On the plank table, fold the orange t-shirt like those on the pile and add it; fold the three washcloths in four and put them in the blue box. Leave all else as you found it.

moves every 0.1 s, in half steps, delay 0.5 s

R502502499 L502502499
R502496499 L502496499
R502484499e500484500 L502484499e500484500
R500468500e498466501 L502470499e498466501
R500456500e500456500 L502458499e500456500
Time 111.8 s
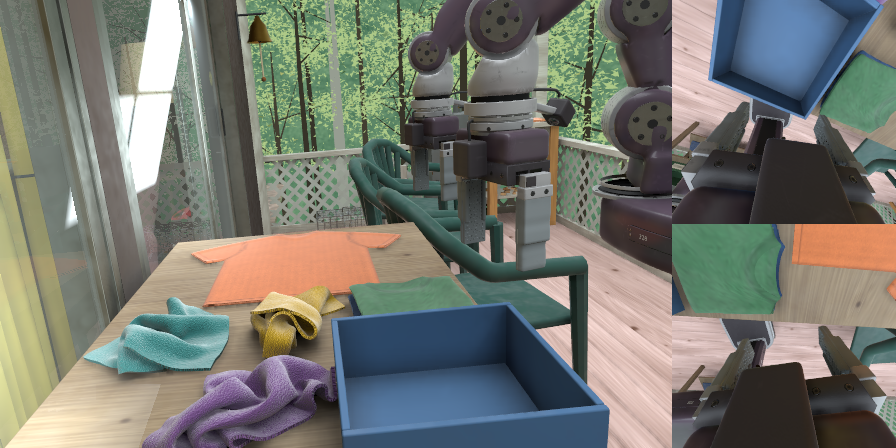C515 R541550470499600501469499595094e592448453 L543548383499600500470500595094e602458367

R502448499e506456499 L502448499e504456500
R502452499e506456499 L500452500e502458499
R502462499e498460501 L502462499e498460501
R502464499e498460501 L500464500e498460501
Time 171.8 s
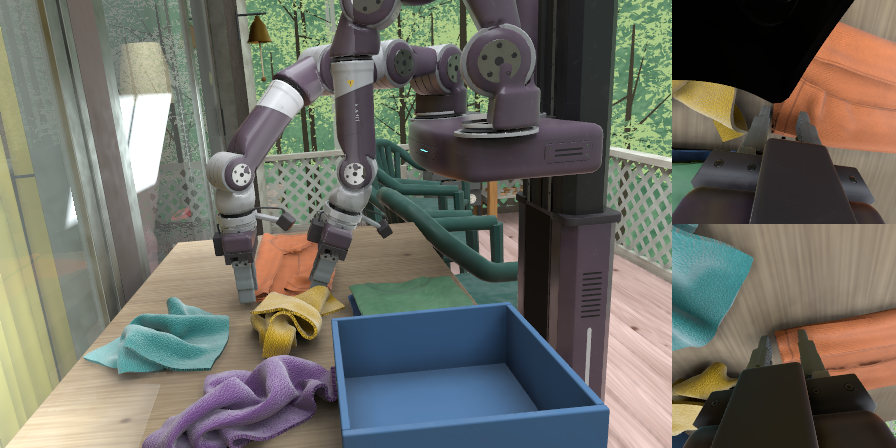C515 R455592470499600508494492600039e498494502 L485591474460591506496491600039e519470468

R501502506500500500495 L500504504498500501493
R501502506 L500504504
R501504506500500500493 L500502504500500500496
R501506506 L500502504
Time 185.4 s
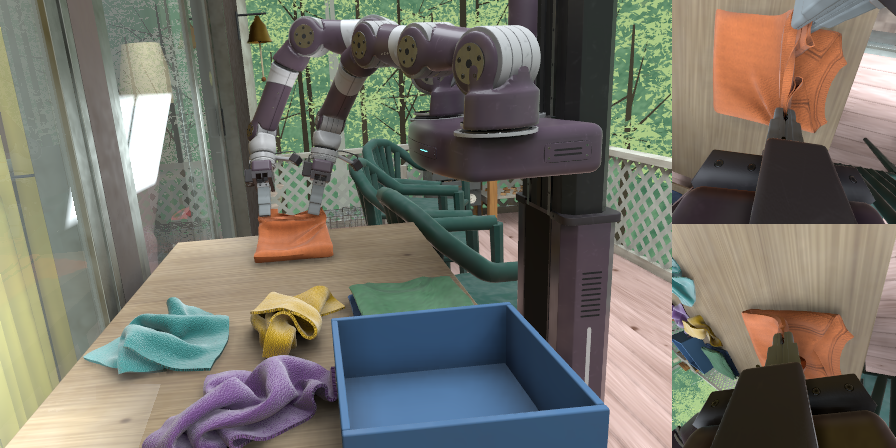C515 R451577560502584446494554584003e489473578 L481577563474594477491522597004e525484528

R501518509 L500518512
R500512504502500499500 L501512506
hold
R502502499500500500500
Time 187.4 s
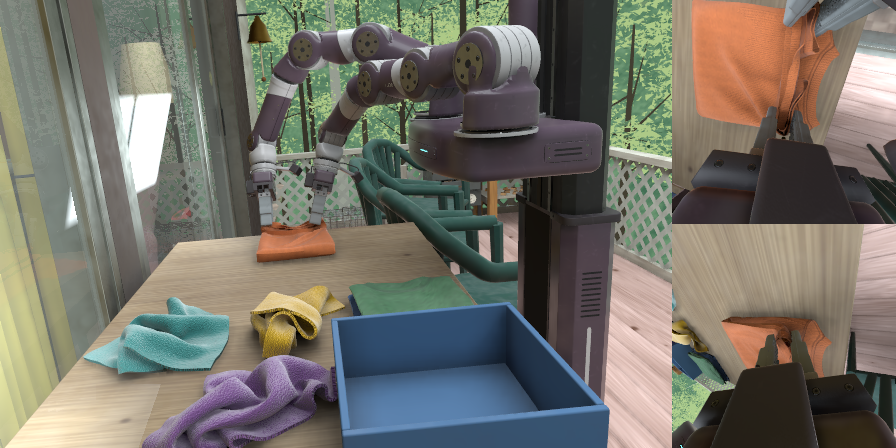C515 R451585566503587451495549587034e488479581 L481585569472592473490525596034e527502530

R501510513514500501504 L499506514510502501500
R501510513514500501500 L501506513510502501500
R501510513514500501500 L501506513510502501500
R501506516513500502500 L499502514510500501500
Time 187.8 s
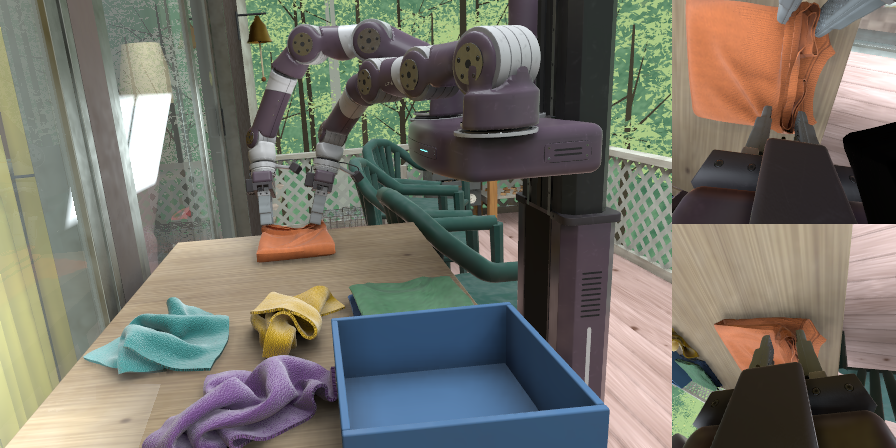C515 R451585567502591459494541591034e488476579 L481585570472593476491522597034e527501530

R502502518510500501500 L499502514509500499500
R501502521509500499500 L501502516510502501500
R499502522507500500500 L502502518510502501500
R499502522508500502500 L502502518510502501500
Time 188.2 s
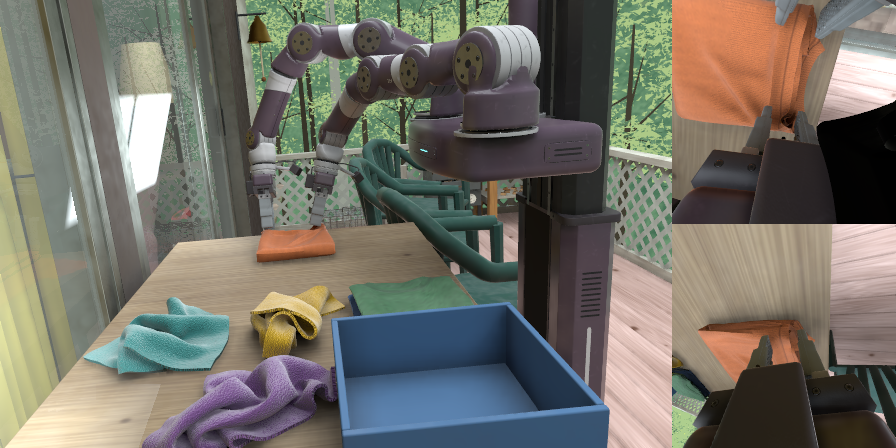C515 R451587571502595468494532595038e488476577 L481586573472594483492515599034e527499530

R500502519508500502500 L501502516510502501500
L501500509
R501500502502500499500
hold
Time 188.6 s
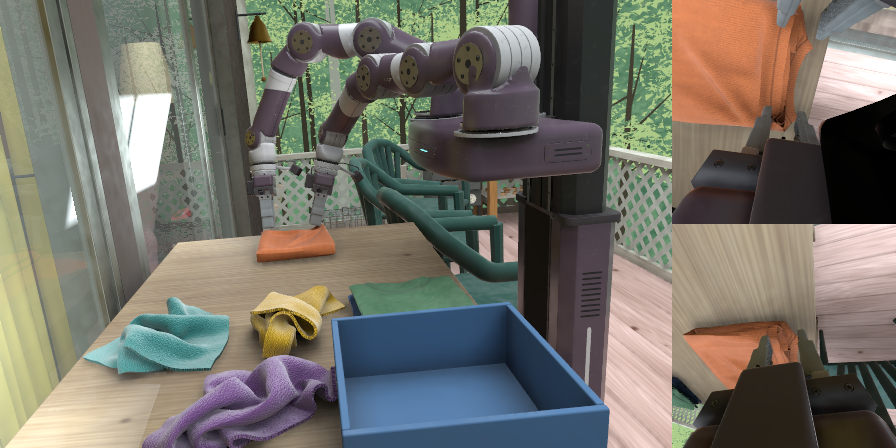C515 R451588575502597475494525597038e488475577 L481586577471595490493508599034e526498530

hold
hold
hold
L501500497
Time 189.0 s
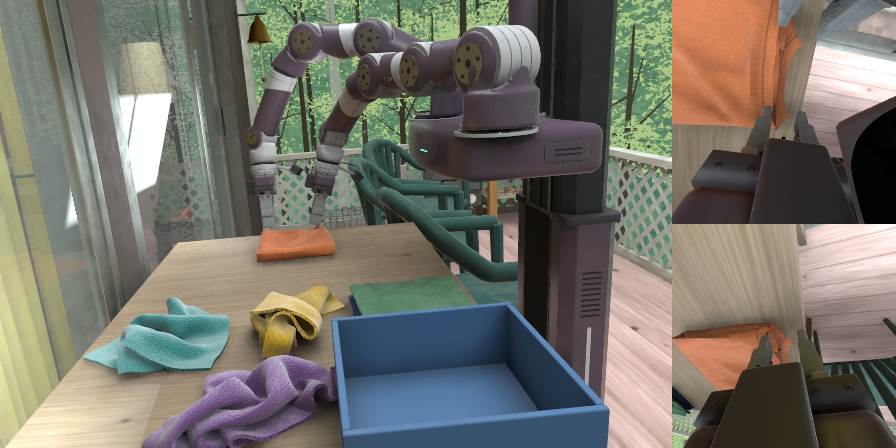C515 R450588578501598479494521598038e488475578 L481586580471596495494503600034e526498530

L502500496
L502502496
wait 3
R502486499 L499484494500500500503
R501472502498500501503 L496470490500500500506
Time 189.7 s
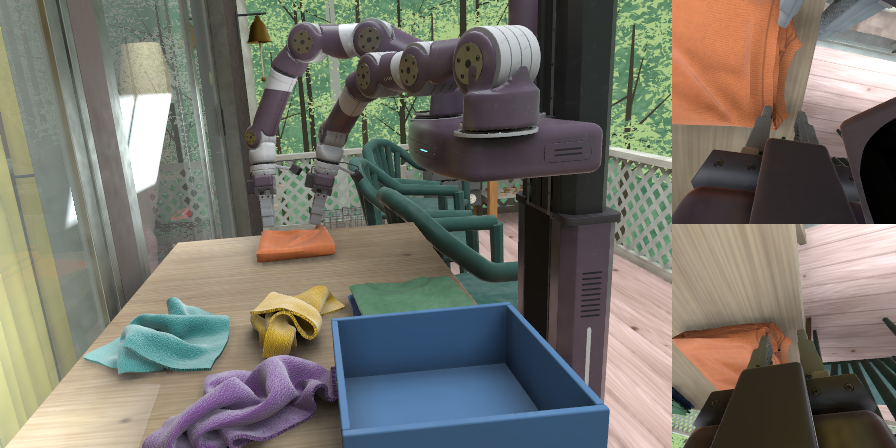C515 R450588578502598479494521598038e488475578 L481586580471596495494503600034e526497530

R499466503496500500500 L497464488
R498468504496500500500 L495466484498498501500
R496476500 L487476468
R493488497502500499504 L479488447501500502505
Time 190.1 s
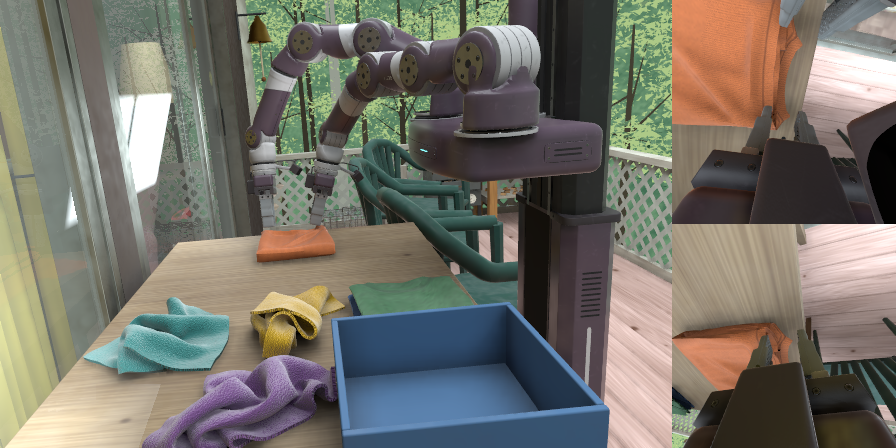C515 R450588578502598479494521598038e488475578 L481586580471596495494503600034e526498530

R492492495 L475494436
R491492496503500501500 L475492436501500502500
R492492498 L476492438501500502500
R492492498503500501505 L474492439502500503505
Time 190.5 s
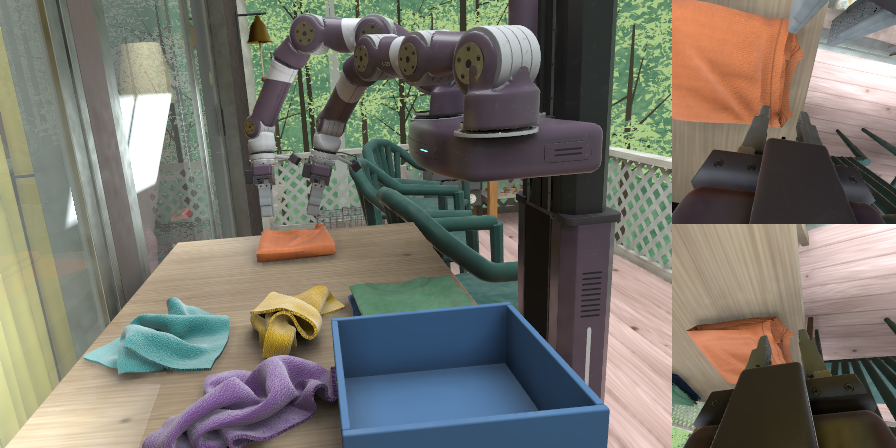C515 R450581579501597476494524597041e490471579 L479579577471595495493503600040e526489529

R492492498 L474494439502500503500
R492492495503500501504 L476494438
R492496491504500500500 L482490436499506503500
R491498485506500501504 L490490434497510507503
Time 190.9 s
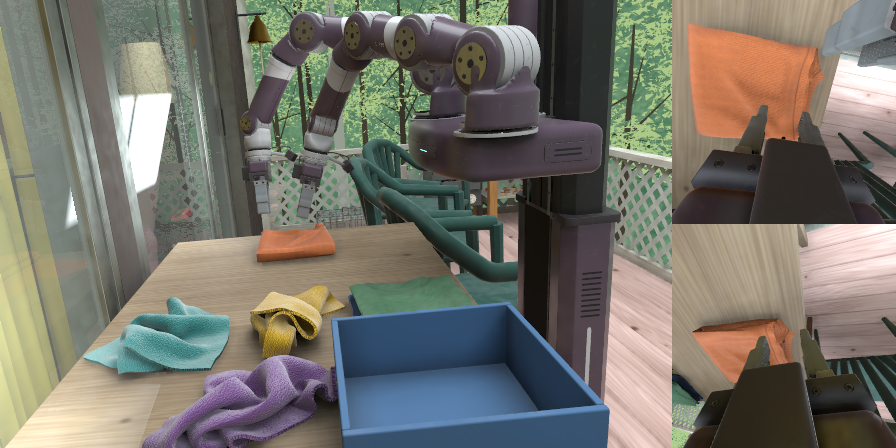C515 R448579579501598478494522597045e490469578 L473577564469595496494502600045e521478524

R488500481506500501500 L491488433497512507500
R488500481506500501504 L494488433497514507500
R490500483506500501500 L492490434495514508500
R490500483506500501504 L492490434495512508505
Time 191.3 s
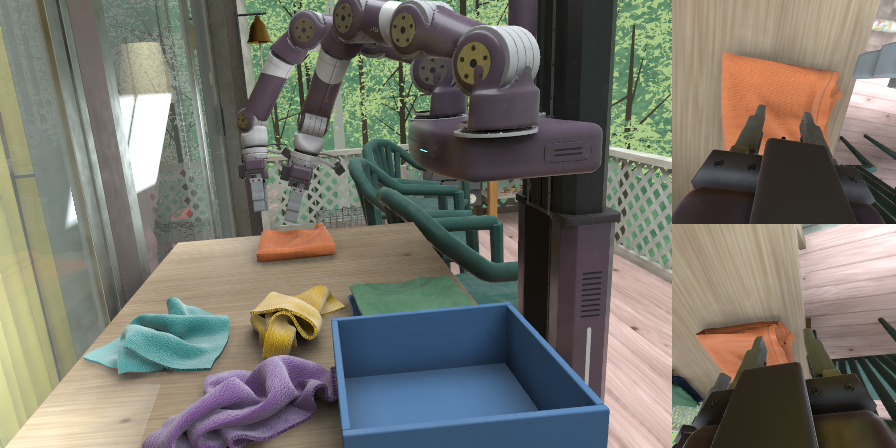C515 R446577578501598480494520598054e489469577 L467575551468595498495500600050e517471518

R488502481507500500500 L495490435497512507500
R490502483507500500504 L494488433497512507500e491476463
R491500482 L494490433497512507500e491478463
R490500480504500500505 L495490435494514506504
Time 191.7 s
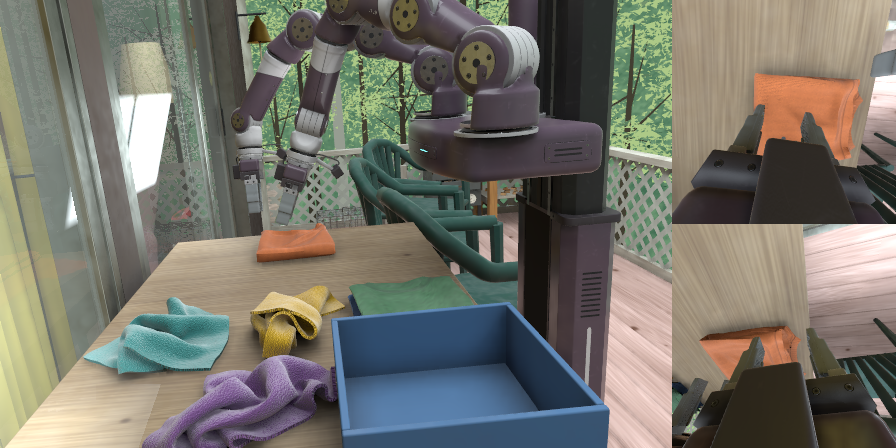C515 R443577575501599484494516598062e488469573 L465573536463593500505502600053e514463510

R493502474506500501500 L503486440491514508500
R499504468506500501504 L509478443487514510500
R503504463506500501500 L515478444485514509500
R503504463506500501505 L516480446483514510503
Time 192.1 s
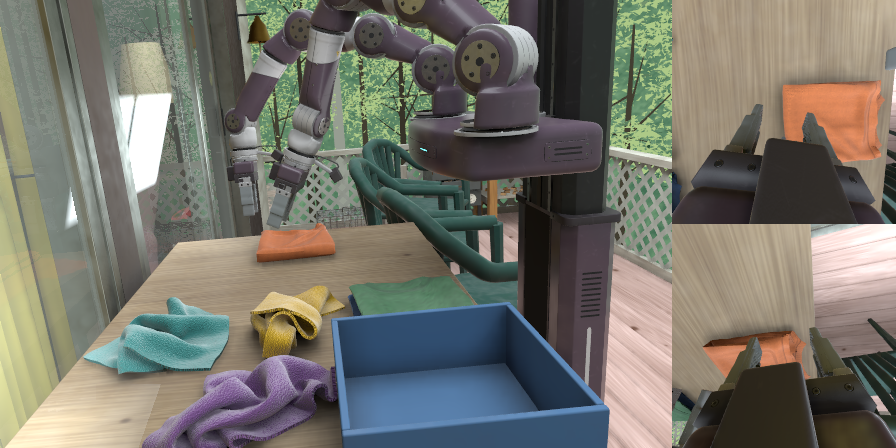C515 R440577571501599488494512599070e487469569 L463570522458591502514505599058e513457502

R503506463506500501500 L513478445484514512500
R503506463506500499505 L513478445485514509500
R501506464506500501500 L516478446485514509500
R501506464506500501505 L514478447483514510505
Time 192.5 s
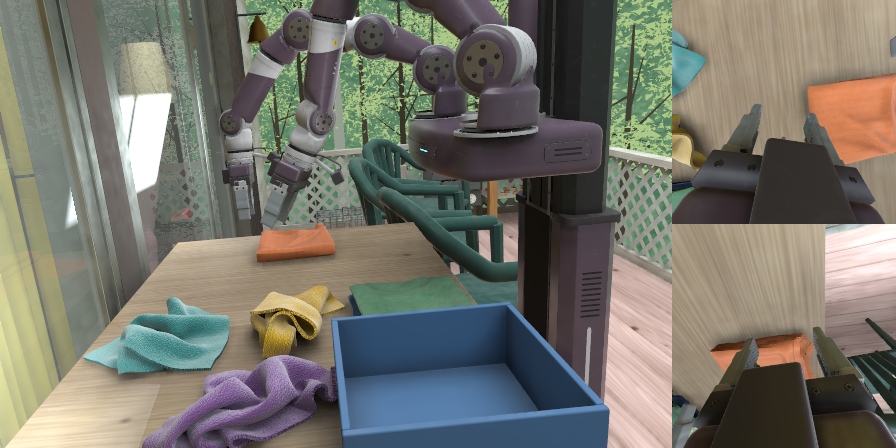C515 R439578565501600492494508600079e486470565 L463566509453588500524513596062e514453495

R503504463506500501500 L513478445483514510500
R502504466504500500500 L512480448485514509500
R502504477 L509490469
L505498490497502502500
